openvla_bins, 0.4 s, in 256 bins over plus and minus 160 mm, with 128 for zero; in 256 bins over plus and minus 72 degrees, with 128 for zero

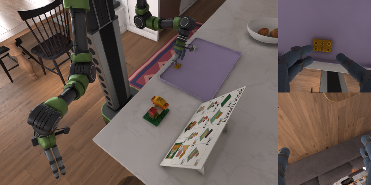R -334 268 700, 2 92 39, 67 27 -69, 126, tips 0 -75 146, 12 74 147, -12 74 147. L 254 -212 1181, 8 60 79, -58 68 -46, 42, tips 0 30 145, 12 -30 147, -12 -29 146. Base. Camera 872, -7 -62 -78

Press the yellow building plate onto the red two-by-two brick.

128 128 128 128 128 128 255 128 128 128 128 128 128 128 128 128 129 131 134 127 128 128 85 128 128 128 128 128 128 128 128 128 128 128 128
